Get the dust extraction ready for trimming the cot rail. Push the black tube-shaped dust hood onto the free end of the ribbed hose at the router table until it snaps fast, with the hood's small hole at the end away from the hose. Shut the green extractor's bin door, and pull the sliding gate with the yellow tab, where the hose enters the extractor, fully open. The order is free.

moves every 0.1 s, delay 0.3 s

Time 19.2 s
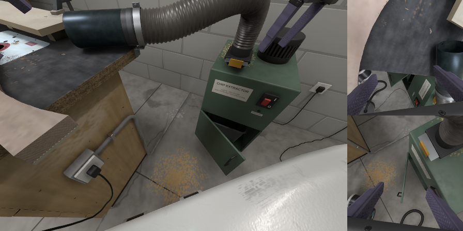C551 R579546359484597516588507547096e541472292 L421520319535590527495472596128e380499239

R502515523512489510488
R502515522512490510500
R502515521512490510488
R501515521512489510500e533523514
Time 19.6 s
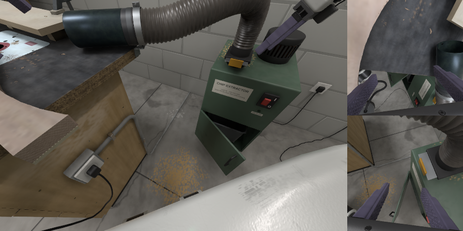C551 R580553371462588530575510565062e560474297 L421520319535590527495472596128e380499239

R501515521512489510490e526530519
R501514520511490510500e522534519
R502512518511491509493e521536517
R502510515510493508500e517533513
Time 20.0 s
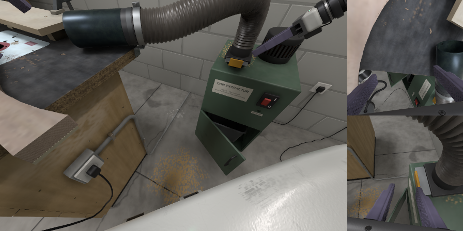C551 R580559379446576536563508577048e572481301 L421520319535590528495472596128e380499239

R501508513508494506497e513530511
R500506510505495504500e509525508
R501505506504497503500e506519506
R501502503
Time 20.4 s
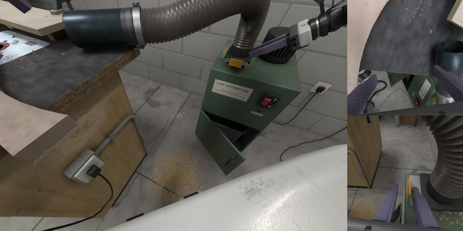C551 R581565388430561538549502587028e583500310 L421520319535590527495472596128e380499239

hold
R500500500500500500500
hold
hold
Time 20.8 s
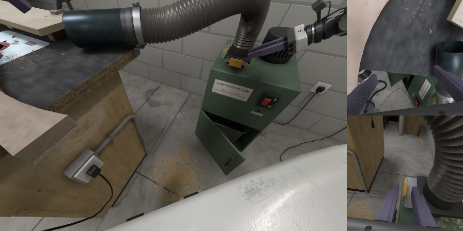C551 R581567390426556538545500589028e584505311 L421520319535590527495472596128e380499239

R495503503
R490507506e489508507
R485512508e484512510
R482514510e484514511
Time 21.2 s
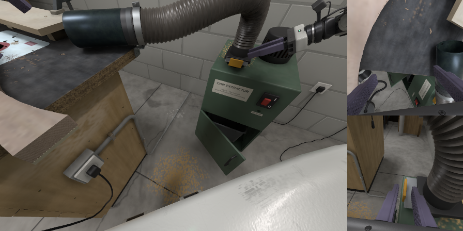C551 R581567390426556538545500589028e584505311 L421520319535590527495472596128e380499239

R483514510e486513509
R485512508e486513508
R489509506e489509505
R492505504e493506504
